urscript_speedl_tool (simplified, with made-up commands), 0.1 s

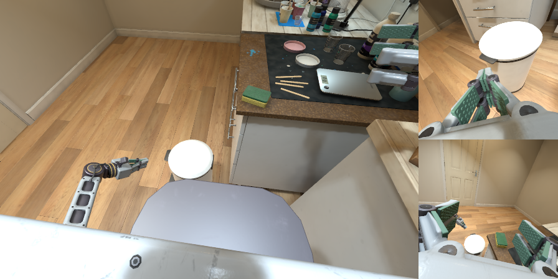R 288 159 311, -84 19 52, 53 7 84, 112. L -331 801 455, 61 57 55, 67 0 -74, 0. Camera 1215, 0 80 60, 100 0 0

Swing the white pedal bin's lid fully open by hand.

right: speedl(in_tool([0.000, 0.000, 0.000, 0.00, 0.00, 0.00]), a=5)
right: rq_move(0)
left: speedl(in_tool([-0.066, -0.009, 0.051, -0.04, -0.08, 0.00]), a=5)
left: rq_move(255)
